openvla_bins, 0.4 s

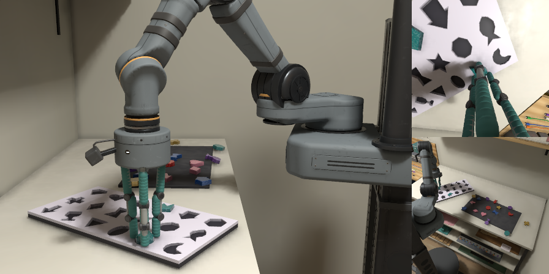R -115 181 814, 0 98 21, 93 8 -37, 32. Base. Camera 1197, 0 -98 -20

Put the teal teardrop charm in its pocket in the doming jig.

128 130 128 128 128 128 45 128 128 128
